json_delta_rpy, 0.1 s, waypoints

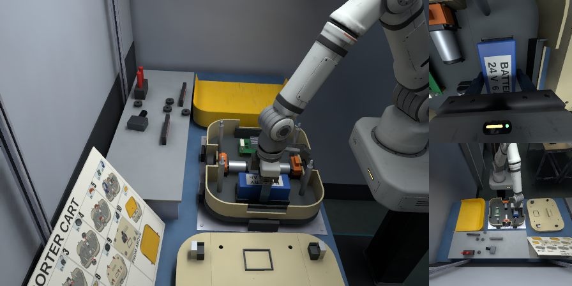R 497 175 65, 1 0 -100, -1 100 0, 70. Base. Camera 664 857 769, -3 -78 -63, -100 -1 6

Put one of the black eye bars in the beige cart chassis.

{"arm": {"position": {"x": 0.1, "y": 0.0, "z": 10.8}, "rotation": {"roll": -0.1, "pitch": 0.2, "yaw": 0.7}}, "base": {"forward": 0.2, "left": 0.0, "turn_left": 0.0}}
